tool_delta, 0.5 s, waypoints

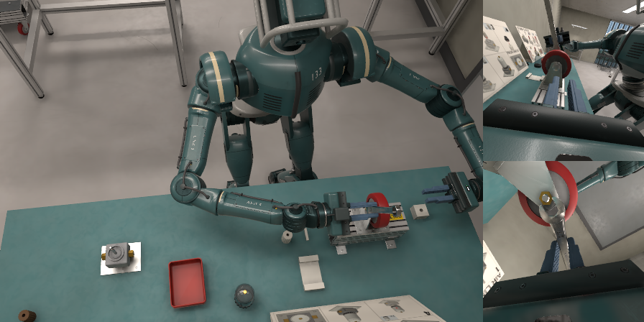R 364 963 374, 99 1 11, -10 -39 91, 18. L 558 1026 443, -99 -3 -13, -13 2 99, 17. Base. Camera 1204, 2 88 47, 100 -2 0

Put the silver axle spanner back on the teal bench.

R547503305504532487482 L500500500 B500500500
